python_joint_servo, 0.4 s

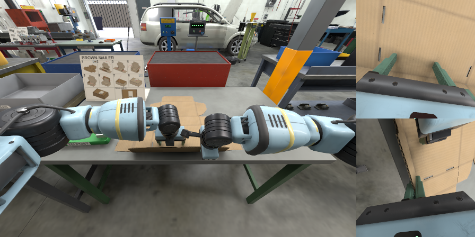R joints 117 33 -96 115 64 -82 -5, 506 -105 38, 35 1 -94, 94 0 35, 3. L joints 118 16 -99 93 71 -77 80, 555 31 17, 28 0 -96, 0 -100 0, 95. Torso joints 358. Base. Head 0 41. Camera 214 0 467, 75 0 -66, 0 -100 0
right.servo_j([2.036, 0.569, -1.670, 2.010, 1.109, -1.428, -0.081])
right.gripper.move(0.003)
left.servo_j([2.061, 0.287, -1.732, 1.616, 1.243, -1.343, 1.395])
left.gripper.move(0.095)
torso.move(0.358)
base.move(0.000, 0.000, 0.000)
head.move(-0.001, 0.721)

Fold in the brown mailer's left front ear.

right.servo_j([2.031, 0.568, -1.672, 2.005, 1.110, -1.428, -0.073])
right.gripper.move(0.000)
left.servo_j([2.085, 0.496, -1.694, 1.724, 1.307, -1.293, 1.259])
left.gripper.move(0.038)
torso.move(0.359)
